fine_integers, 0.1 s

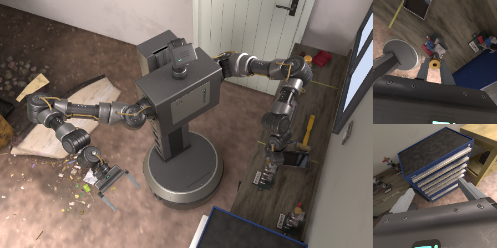R 351 -467 334, 83 20 -52, 20 -98 -6, 110. L 536 144 217, 0 0 -100, 88 -48 0, 27. Base. Camera 891 -504 1560, -46 29 -84, 57 82 -4
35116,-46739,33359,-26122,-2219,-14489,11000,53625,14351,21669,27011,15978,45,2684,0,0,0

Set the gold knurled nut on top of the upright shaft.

35241,-46691,33371,-26137,-2223,-14474,11000,53671,14474,21411,27003,16012,-30,2163,10,0,-2
